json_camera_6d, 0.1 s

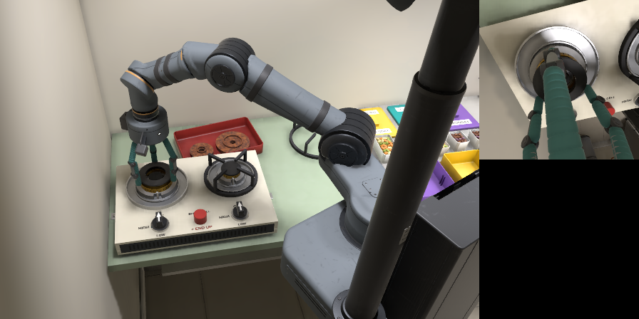R -230 37 1256, -1 74 67, 76 -43 49, 92. Base. Camera 987, 1 -74 -67
{"arm": {"position": [-0.230, 0.037, 1.256], "rotation": [-0.650, -0.514, 0.559, 0.760, -0.430, 0.488], "gripper": 0.092}, "base": [0.000, 0.000, 0.000]}

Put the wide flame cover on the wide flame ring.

{"arm": {"position": [-0.230, 0.043, 1.262], "rotation": [-0.651, -0.515, 0.558, 0.759, -0.430, 0.489], "gripper": 0.082}, "base": [0.000, 0.000, 0.000]}
